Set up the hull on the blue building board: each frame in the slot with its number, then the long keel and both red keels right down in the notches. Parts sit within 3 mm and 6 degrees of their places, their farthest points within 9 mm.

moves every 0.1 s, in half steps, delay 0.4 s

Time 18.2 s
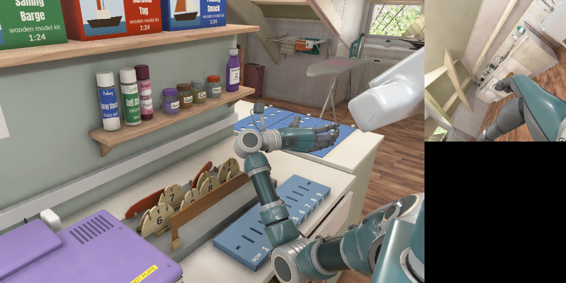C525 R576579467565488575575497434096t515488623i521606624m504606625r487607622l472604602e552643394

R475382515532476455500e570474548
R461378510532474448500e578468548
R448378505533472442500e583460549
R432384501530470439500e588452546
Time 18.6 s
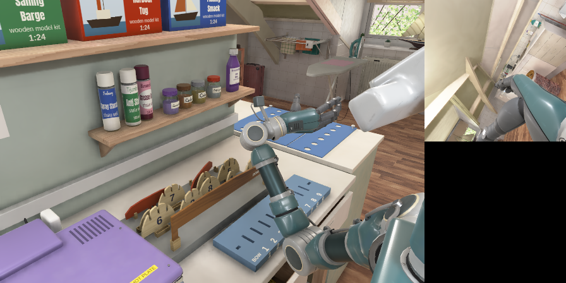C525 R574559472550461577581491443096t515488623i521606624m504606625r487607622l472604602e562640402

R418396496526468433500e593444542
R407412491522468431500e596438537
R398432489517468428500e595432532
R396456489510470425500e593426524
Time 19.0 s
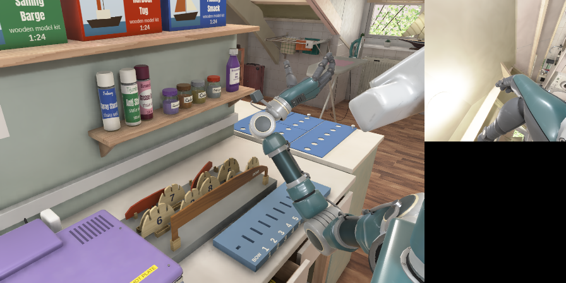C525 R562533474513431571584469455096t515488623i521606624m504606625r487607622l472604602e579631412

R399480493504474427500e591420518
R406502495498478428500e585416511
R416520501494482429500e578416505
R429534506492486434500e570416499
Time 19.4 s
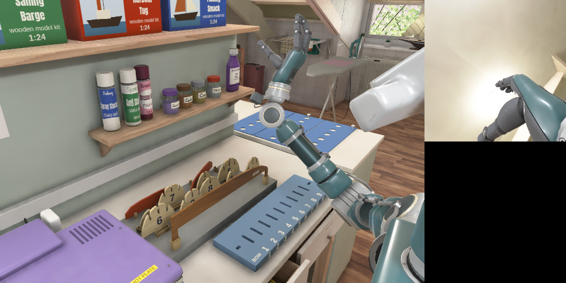C525 R539518473461430559567434466096t515488623i521606624m504606625r487607622l472604602e598617419

R445544510489490439500e561420495
R460548512486494446500e553426491
R474548511486498452500e547430488
R484544510487500458500e536436489
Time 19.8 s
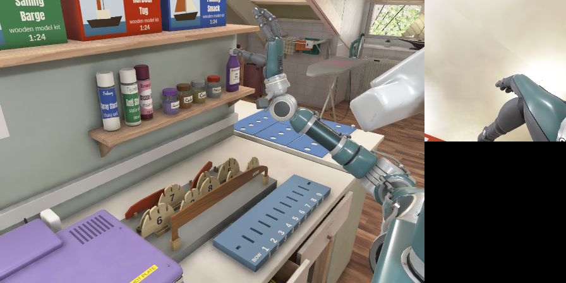C525 R520523473425461553530408475096t515488623i521606624m504606625r487607622l472604602e613600421

R492538510487502466500
R498530507490502476500
R499522502494502483500
R500510500498502490500
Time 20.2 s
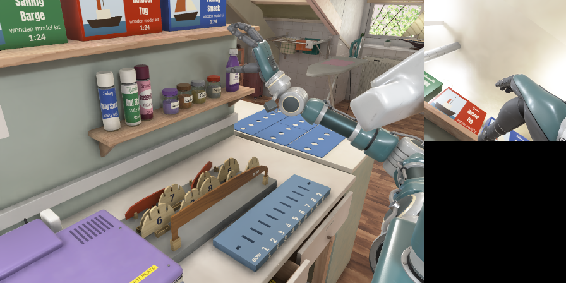C525 R513534477416495554496401485096t515488623i521606624m504606625r487607622l472604602e623586419

hold
R500498494500500498500
R500498494
hold
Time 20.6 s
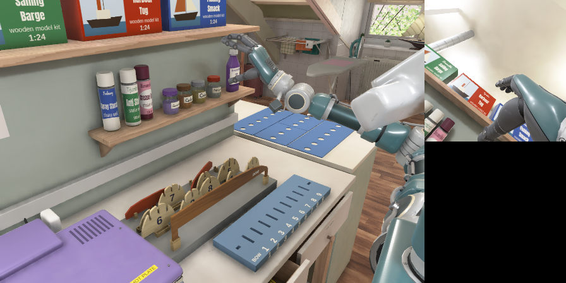C525 R513540479417509555483402491096t515488623i521606624m504606625r487607622l472604602e626581417

hold
hold
hold
hold
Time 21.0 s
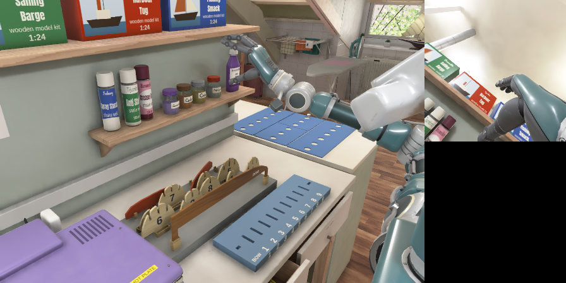C525 R513540479417511555482402491096t515488623i521606624m504606625r487607622l472604602e626580417

R499498494
R496502493498500499500
R494504491495498497500
R491508490494496493500
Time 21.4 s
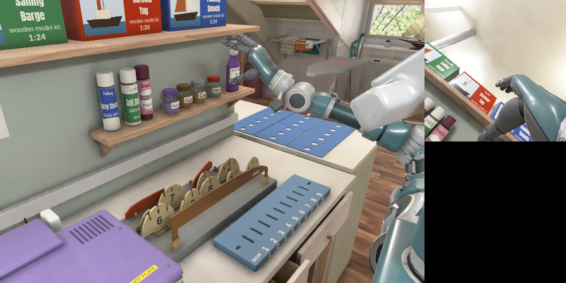C525 R513540479417510555482402491096t515488623i521606624m504606625r487607622l472604602e626580417

R487510489492496492500
R482516488487496489500e497504505
R480518485486494487500
R478520479483494484500
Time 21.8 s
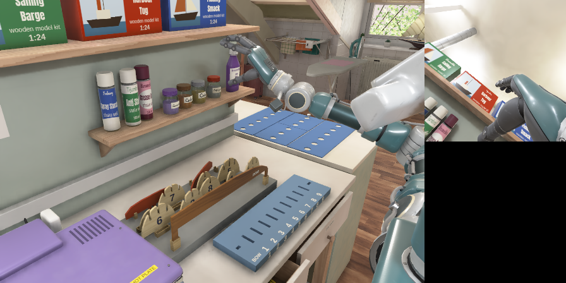C525 R512541479417514553479402493096t515488623i521606624m504606625r487607622l472604602e625581417

R475524475483492482500
R474526470481492480500
R470528462480490478500
R471526458481490474500e488494509
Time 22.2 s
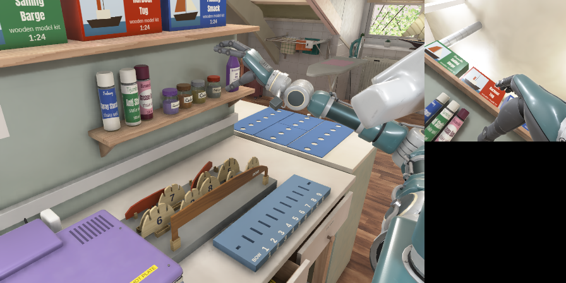C525 R508546477417528548470405503096t515488623i521606624m504606625r487607622l472604602e623584419

R472528455480490472500e494476508
R478524452480490470500e490480509
R480526447481490468500e482492511
R484526444483490465500e478492512
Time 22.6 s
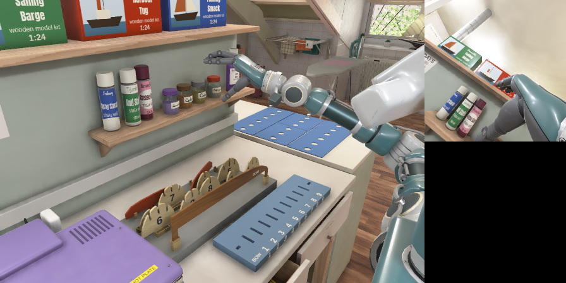C525 R502553471420547537454412514096t515488623i521606624m504606625r487607622l472604602e620585420

R490524445485492465500
R498520445484494463500
R507518445488494462500
R513514445490496461500
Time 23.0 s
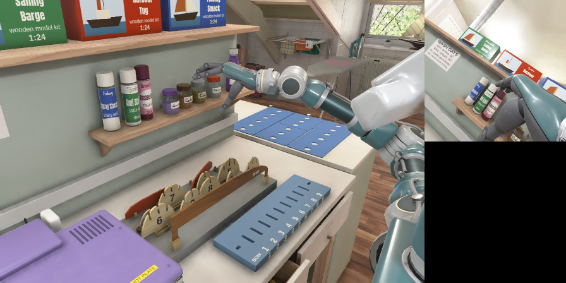C525 R498560461432569524434428521096t515488623i521606624m504606625r487607622l472604602e616582422

R520512449492500459500
R529508453494502458500
R535504458496504460500
R542500461498506461500
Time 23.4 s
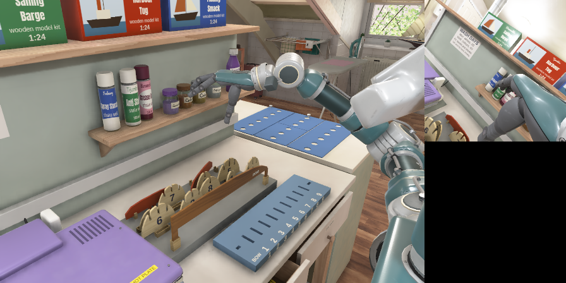C525 R500565450452587514417450524096t515488623i521606624m504606625r487607622l472604602e610581425

R545498466501508463500
R548494469501508465500e505452495
R549490473502510467500e544408478
R554484478505512470500e540418478
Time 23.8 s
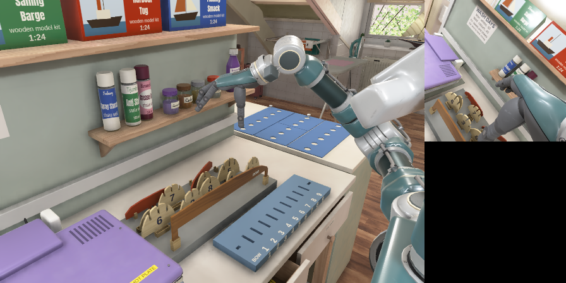C525 R508567441480597512407477529096t515488623i521606624m504606625r487607622l472604602e603578427

R559484479505514470500e523444484
R553484480504514474500e508470492
R539486484503510479500e501480496
R532488488504508483500e501482496
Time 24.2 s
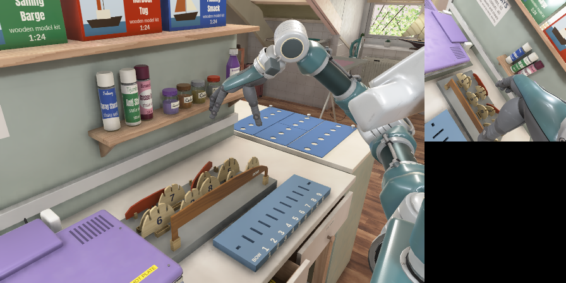C525 R518566436503599514406498534096t515488623i521606624m504606625r487607622l472604602e606566425

R526488489505508486500e503484495
R520490491504506491500
R515494492502504493500
R507496494
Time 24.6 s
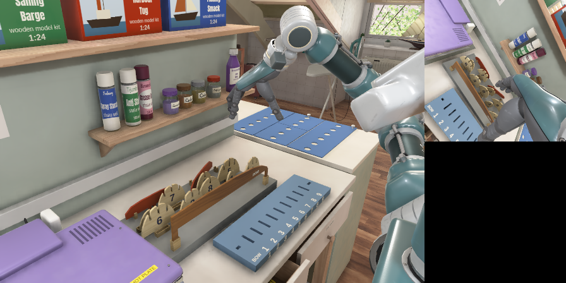C525 R528563434520597516410512542096t515488623i521606624m504606625r487607622l472604602e607560424

hold
hold
hold
hold
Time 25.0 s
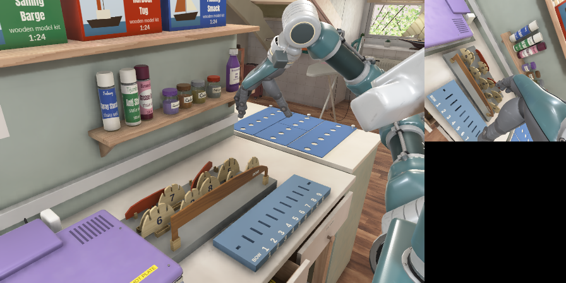C525 R532562433525595517412515546096t515488623i521606624m504606625r487607622l472604602e607558423

hold
R500498494
hold
R500498494
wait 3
B501496502
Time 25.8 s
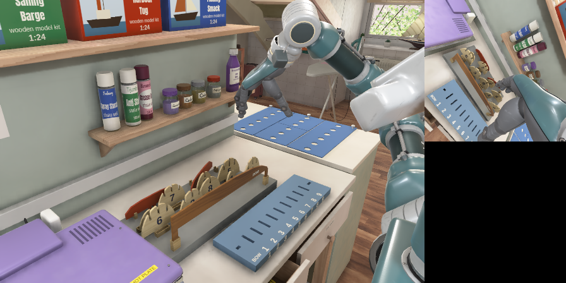C525 R531561432525595517412515545096t515488623i521606624m504606625r487607622l472604602e606558423

B502488505
B503478509
B504470513
B505464516
B506459518
B507456520
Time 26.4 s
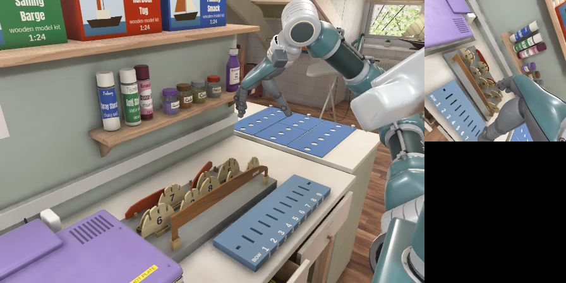C525 R531561434525595517412515545096t515488623i521606624m504606625r487607622l472604602e607558428

B508454521
B508454520
B507456519
B506460518
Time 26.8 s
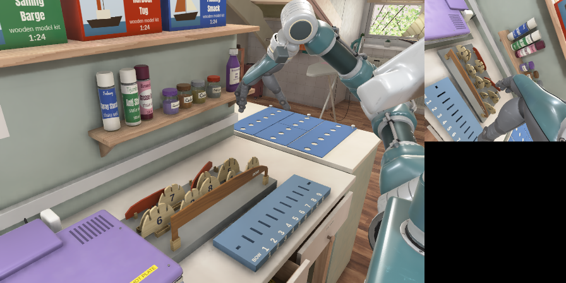C525 R533562447524595518410515540096t515488623i521606624m504606625r487607622l472604602e608558444

B505465516
B504472513
B503479509
B502488505
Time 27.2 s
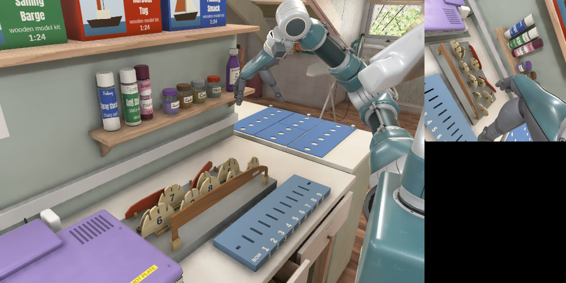C525 R532562462523595519408515535096t515488623i521606624m504606625r487607622l472604602e608558464

hold
hold
R492496492502502500500t500501500i500499500m500499500r500499500l500499500 B500500500
R477496491502504500500t500506501i500494501m500493500r500493500l500495503
